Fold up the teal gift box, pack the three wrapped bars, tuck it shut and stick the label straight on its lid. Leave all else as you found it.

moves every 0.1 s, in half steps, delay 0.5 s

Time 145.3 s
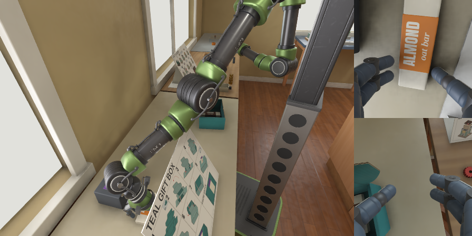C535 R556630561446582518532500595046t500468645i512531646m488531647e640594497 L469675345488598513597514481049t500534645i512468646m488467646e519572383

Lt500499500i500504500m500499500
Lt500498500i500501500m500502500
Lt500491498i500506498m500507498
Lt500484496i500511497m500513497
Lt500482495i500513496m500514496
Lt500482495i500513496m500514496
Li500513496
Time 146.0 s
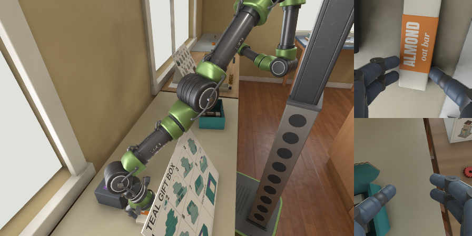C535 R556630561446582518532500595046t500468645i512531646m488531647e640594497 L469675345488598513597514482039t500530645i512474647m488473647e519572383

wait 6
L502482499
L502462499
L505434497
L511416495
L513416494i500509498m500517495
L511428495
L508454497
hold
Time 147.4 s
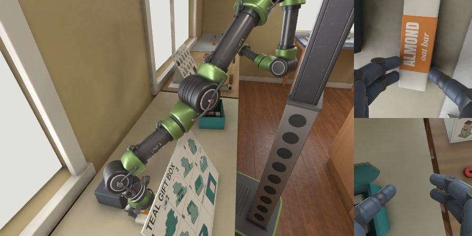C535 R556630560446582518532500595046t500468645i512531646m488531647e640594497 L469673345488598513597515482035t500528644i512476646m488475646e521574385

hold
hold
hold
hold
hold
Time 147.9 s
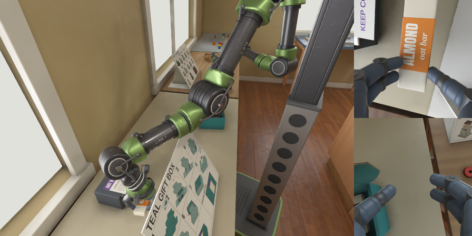C535 R556629561446582518532500595046t500468645i512531646m488531647e640594497 L471658344487598513597515482033t500527644i512479645m488474647e528581389

hold
L503496501
hold
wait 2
L503516501
L503534501
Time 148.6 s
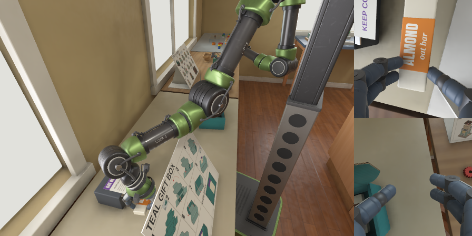C535 R556630561446582518532500595046t500468645i512531646m488531647e640594497 L471657343487598513597515482033t500527644i512479645m488474647e529581389

L503552501
L502558499
L500554500
L502544499
L503534501
L503526501
L503516501
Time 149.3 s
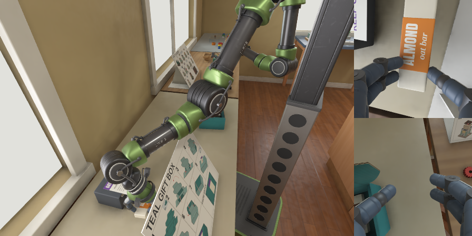C535 R556630561446582518532500595046t500468645i512531646m488531647e640594497 L471663344488598513597515481033t500527644i512479645m488474647e527580388

hold
Lt500484496i500512497
Li500514496
hold
hold
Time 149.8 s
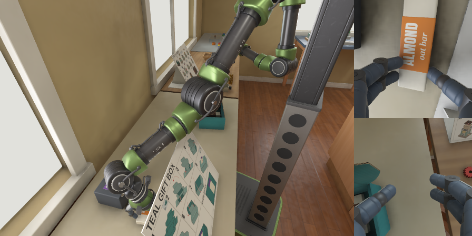C535 R556630561446582518532500595046t500468645i512531646m488531647e640594497 L470673343487598514597515482033t500526644i512478645m488474647e523575385

Lt500492498i500507498m500507498
Lt500500499i500499500m500500501
Lt500501500i500498500m500498500
Lt500503500i500497500m500497500
Lt500504500i500496500m500496500
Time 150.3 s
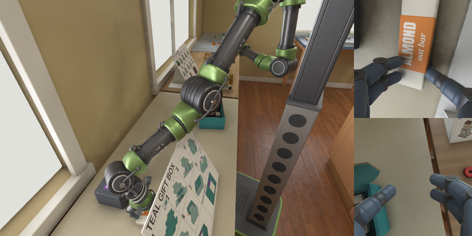C535 R556630561446582518532500595046t500468645i512531646m488531647e640594497 L470673343487598513597515481030t500524644i512477647m488477646e522575384

Lt500509501i500490500m500490501
Lt500510501i500490500m500487501
Lt500507501m500491500
Lm500496500
hold
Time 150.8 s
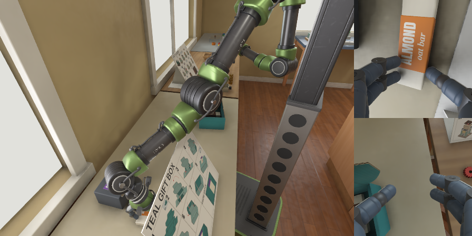C535 R556630561446582518532500595046t500468645i512531646m488531647e640594497 L470673343487598513597515481034t500526644i512475647m488476646e522575384

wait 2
L501500502497502499500
L501502502494502494500
L500504504491502489500
L500504504490500487500
L500502504491500489500
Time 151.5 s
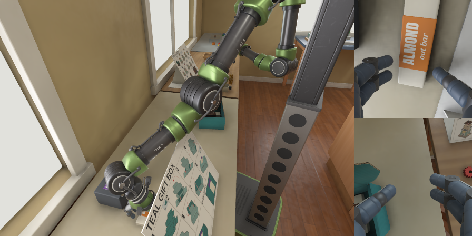C535 R556630561446582518532500595046t500468645i512531646m488531647e640594497 L470673343487598513597515482054t500536645i512465647m488464647e522575384

hold
L503498501
hold
hold
hold
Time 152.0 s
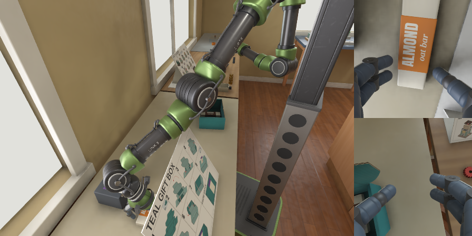C535 R556630561446582518532500595046t500468645i512531646m488531647e640594497 L470674344492599509598509480054t500536645i512465647m488464647e518572384

L503502505500502500500t500496500i500504500m500504500
L503504508500504500500t500495500i500505500m500505500
Lt500495500i500505500m500505500
Lt500495500i500505500m500505500
Lt500495500i500506500m500505500
Lt500495500i500506500m500505500
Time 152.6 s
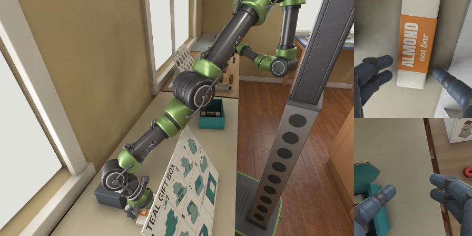C535 R556629561446582518532500595046t500468645i512531646m488531647e640594497 L470674344495600507598506480054t500536645i512465647m488464647e516570383

L503498501t500495500i500506500m500505500
Lt500499500i500501500m500501500
Lt500493498i500506498m500505498
Lt500486495i500511496m500511497
Lt500481493i500516495m500515496
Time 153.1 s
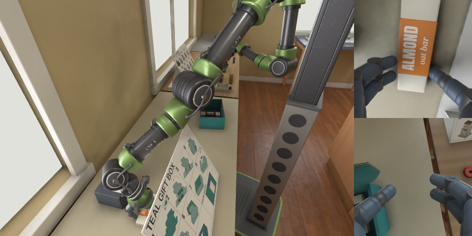C535 R556630561446582518532500595046t500468645i512531646m488531647e640594497 L470675345495600507597506478041t500529646i512471647m488471647e515570384

Lm500514496
hold
Lm500515496
L503488501
L503474501
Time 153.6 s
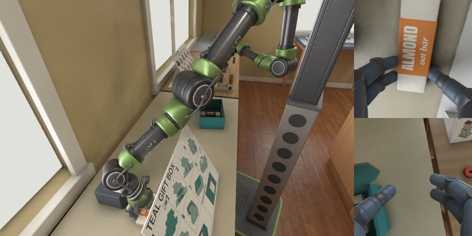C535 R556630561446582518532500595046t500468645i512531646m488531647e640594497 L470675345495600507597506478036t500527645i512474647m488473646e515570384

L503454501
L504434500
L506426499
L506430499
L506448499
L504470500
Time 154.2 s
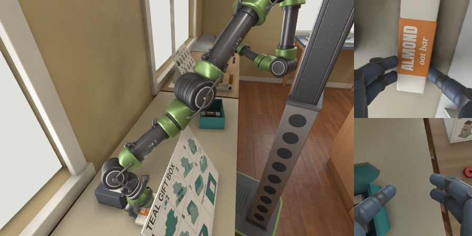C535 R556630560446582518532500595046t500468645i512531646m488531647e640594497 L470673344495600507597506478035t500526645i512474647m488473646e517572385

hold
hold
hold
L485480502498514504500
L465464505497528507500
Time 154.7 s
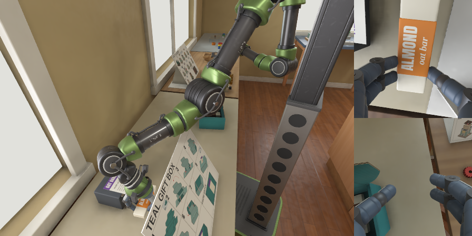C535 R556630561446582518532500595046t500468645i512531646m488531647e640594497 L471660344495600507597506478035t500526645i512474647m488473646e525579390

L441442515495544510500
L426430529492554514500
L419430560491554515500
L421440585487548517500
L430458612487532520500
L440474627487516525500
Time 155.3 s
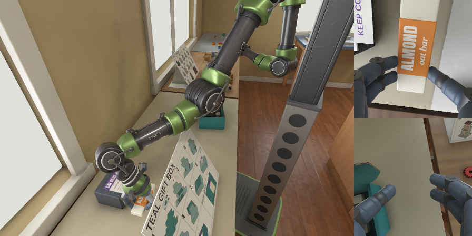C535 R556629560446582518532500595046t500468645i512531646m488531647e640594497 L468657344494600506596508472035t500526645i512474647m488473646e525580391

L454490637489500528500
L464498643492488533500
L479504645494476536500
L494508645497466540500
L514512640499456540500
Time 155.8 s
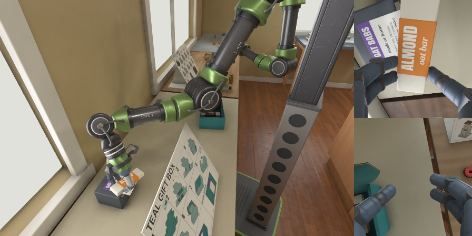C535 R556630561446582518532500595046t500468645i512531646m488531647e640594497 L451644357484599502578514439035t500526645i512474647m488473646e525582401

L533514633504450540500
L552514621509444537500
L564514611511442533500
L576512599515440528500
L585508591518440524500
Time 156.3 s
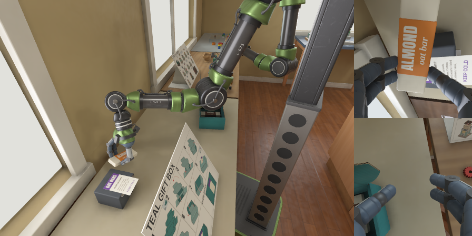C535 R556630561446582518532500595046t500468645i512531646m488531647e640594496 L442644388462592492579528445035t500526645i512474647m488473646e535589414

L595506585520438521500
L605504581519436516500
L614502577521436511500
L621498573520438506500
L623494565520440502500
